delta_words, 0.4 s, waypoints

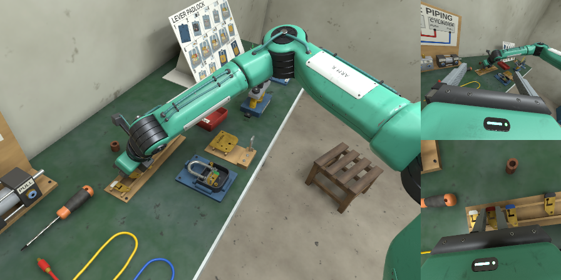R -191 636 517, -41 88 23, 48 -1 88, 22. L -84 360 66, -22 7 97, 96 -15 23, 110. Base. Camera 675, 5 70 71, 100 -7 0

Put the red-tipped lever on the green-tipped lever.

R right 60 up 38 away 2 tipnear 5 cw 22 tipright 3 close 22 L right 1 tipaway 0 B500500500
